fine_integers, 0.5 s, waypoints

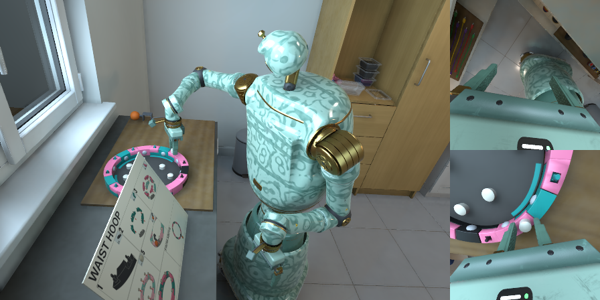R 383 -337 842, 0 1 -100, -1 -100 -1, 36. L 254 237 690, 0 0 -100, 0 -100 0, 110. Base. Camera 697 665 1533, -42 -73 -54, -89 45 8
38283,-33708,84218,-31356,215,-72,3586,25377,23662,68976,31413,-4,-70,11000,0,0,0

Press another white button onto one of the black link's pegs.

39209,-33034,86191,-31352,212,-64,4386,25390,23663,68966,31413,-4,-74,11000,8,7,0
